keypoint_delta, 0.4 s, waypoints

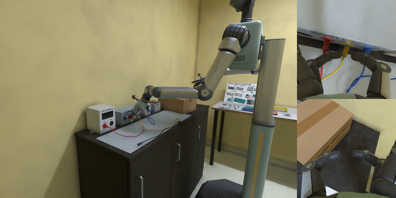R 463 209 1625, -75 61 24, 15 -21 97, 21, tips 0 -20 129, 23 102 129, 0 18 131, -23 103 129. L -89 357 1154, -43 83 35, 47 -12 87, 18, tips 0 19 129, 23 -102 129, 0 -17 131, -23 -102 129. Base. Camera 1270, 0 20 98, 100 -1 0

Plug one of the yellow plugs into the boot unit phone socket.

R500500500500500495501499504t500500500i500500500m500499500r500500500 L508496494498501496502500503t500499500i500500500m500500500r500500500 B500500500
